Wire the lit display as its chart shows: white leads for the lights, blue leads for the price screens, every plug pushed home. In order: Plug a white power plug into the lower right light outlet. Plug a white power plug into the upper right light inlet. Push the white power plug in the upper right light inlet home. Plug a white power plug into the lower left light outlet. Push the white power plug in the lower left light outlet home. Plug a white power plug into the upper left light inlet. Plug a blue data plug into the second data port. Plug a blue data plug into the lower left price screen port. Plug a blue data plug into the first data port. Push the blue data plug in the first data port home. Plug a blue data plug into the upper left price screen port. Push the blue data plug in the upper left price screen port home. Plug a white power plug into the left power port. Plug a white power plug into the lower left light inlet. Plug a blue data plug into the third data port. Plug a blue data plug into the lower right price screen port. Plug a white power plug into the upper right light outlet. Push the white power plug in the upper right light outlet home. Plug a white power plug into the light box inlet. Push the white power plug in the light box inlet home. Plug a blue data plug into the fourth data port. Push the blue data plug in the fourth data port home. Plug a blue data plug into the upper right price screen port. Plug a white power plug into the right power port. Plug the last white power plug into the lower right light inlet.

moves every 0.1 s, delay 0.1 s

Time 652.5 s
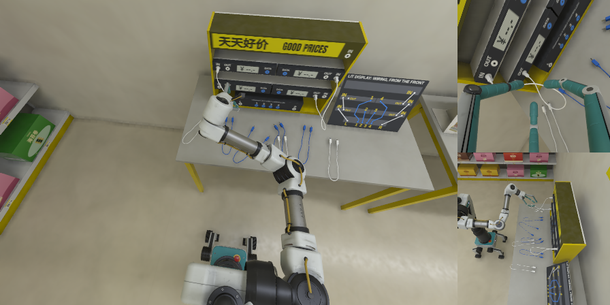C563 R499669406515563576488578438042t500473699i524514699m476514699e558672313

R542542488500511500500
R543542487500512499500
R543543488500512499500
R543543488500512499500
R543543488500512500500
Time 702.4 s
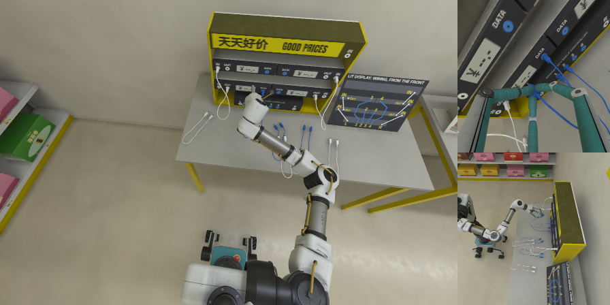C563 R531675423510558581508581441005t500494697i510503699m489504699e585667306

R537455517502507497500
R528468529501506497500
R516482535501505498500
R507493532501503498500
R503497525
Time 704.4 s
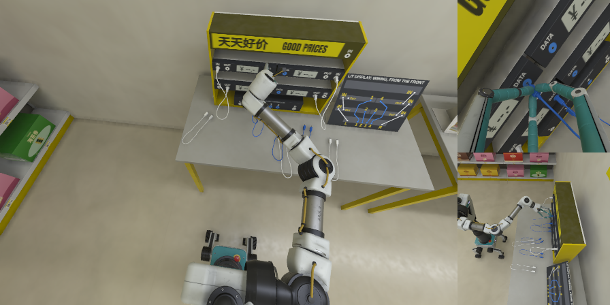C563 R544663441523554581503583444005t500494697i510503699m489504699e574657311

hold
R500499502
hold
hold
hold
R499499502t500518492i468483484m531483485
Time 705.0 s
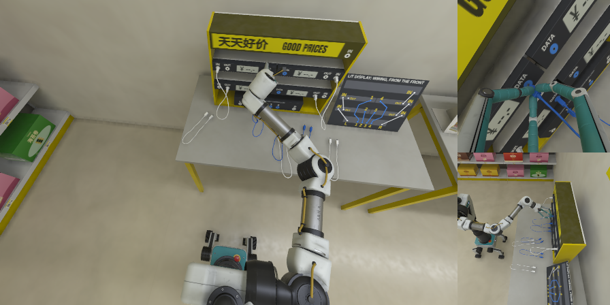C563 R545663442523554581503583444005t500495697i510504699m489505699e574657311

R500499504500500501500t500520491i466482482m533482483
R501499506501500506500m534482482
R502499506502500512500
R504499505502500516500
R504500506502500517500i466481481m534481482
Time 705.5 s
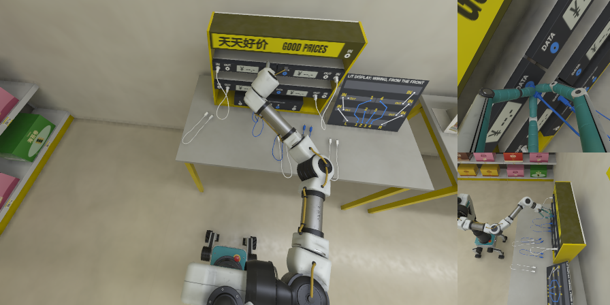C563 R545663444517555582494583445003t500497696i509504699m490505698e575658311

R505500506502500517500
R504501506503500518500
R504502504503500518500t500515494i464484482
R504502504503500517500m534479481
R503502504502500514500
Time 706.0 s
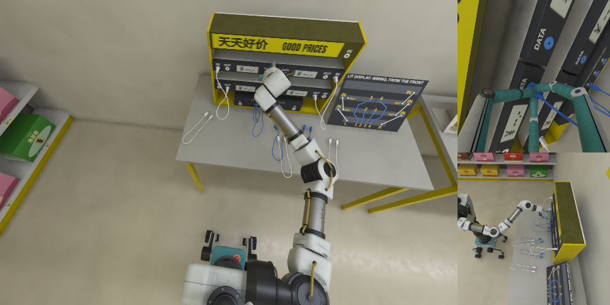C563 R545662445503555584473581448002t500499695i509502698m490506698e579662310

R501502503501500510500t500514494i464485481
hold
Ri463486481
hold
Rt500514495i462487481
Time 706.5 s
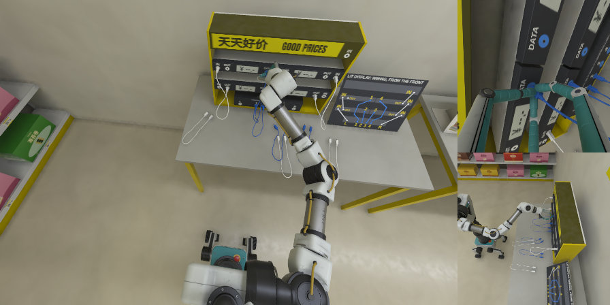C563 R545662445498554584466579448002t500499695i509503698m490506698e580663309

hold
hold
R499502500
R498502497t500513495i462488481
R498502496
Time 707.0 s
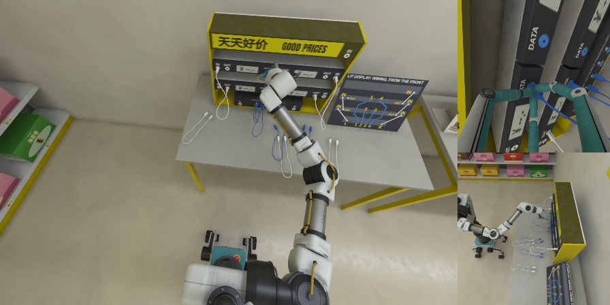C563 R545663444498554584466579449002t500498696i509503698m490505699e581663308

hold
hold
Rt500515493i462490481m536481480
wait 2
Rt500508497i480494492m519490492
Rt500500501i500500501m500500501
Rt500499500i501501500m499501500
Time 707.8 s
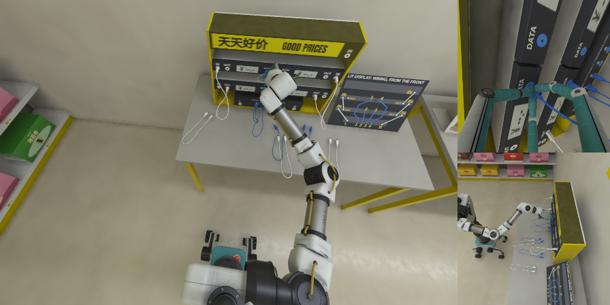C563 R545663443498554584466579449005t500496697i510502699m488504699e581664307

Rt500499500
Rt500499499i501502499m499501499
Rt500498500i501502500m498501500
Rt500490501i506506500m494505500
Rt500486502m495505500
Rt500489502m498503500
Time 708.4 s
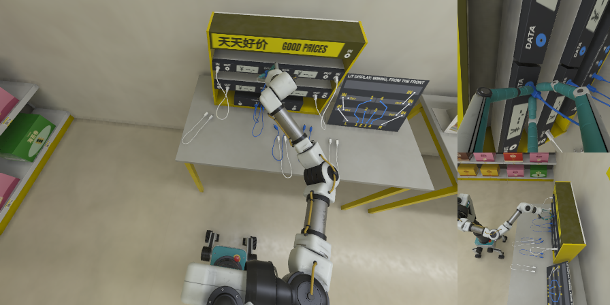C563 R545663443498554584466579448019t500487697i515507699m483508699e581664307

Rt500496502i501502501
Rt500500501m501500501
R499498499
R499499497500499500500
R498499494499497500500
R497501490498496500500
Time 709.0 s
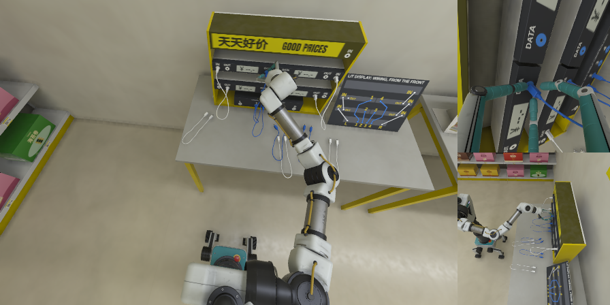C563 R545663442497554584466578448027t500480700i517510700m483510700e582664307

R497502489497495500500
R497502490497496500500
R498501493
hold
hold
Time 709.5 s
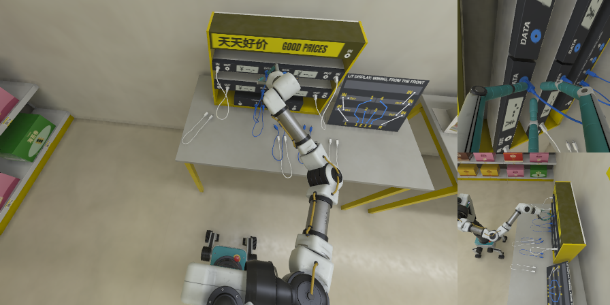C563 R544665439493557582469577444027t500480700i517510700m483510700e584664306

hold
Ri491495500m509495500
hold
Ri493496500m508496500
hold
Ri499499500
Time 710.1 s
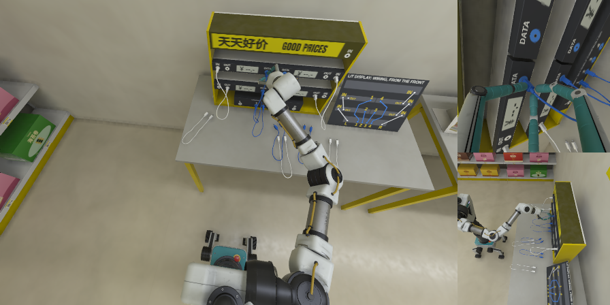C563 R544665439493557582469577444013t500480700i508505700m492505700e584664306

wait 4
R499497500
R499496500
hold
hold
Ri499500499
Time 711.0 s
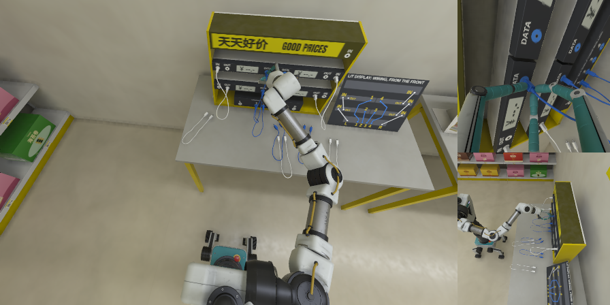C563 R544664439493557582469577444012t500480700i508505700m492505700e584664306

Ri498499499
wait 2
R499499500t500505500i501500500m505497499
hold
R499500500t500505500m501499499
Rt500502499i496498498m503497498
